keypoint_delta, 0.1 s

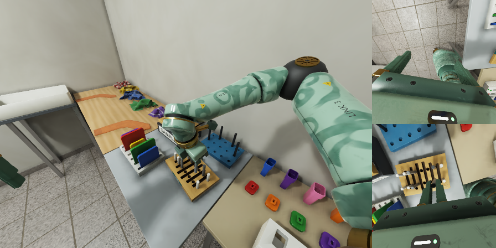R 37 365 293, 25 95 18, 58 0 -82, 11. L -410 246 120, 0 100 -1, 93 0 38, 110. Base. Head -22 35. Camera 529, 0 58 82, 100 0 0

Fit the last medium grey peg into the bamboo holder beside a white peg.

R495537494506501490493501508 L500500500 B500500500 E499500
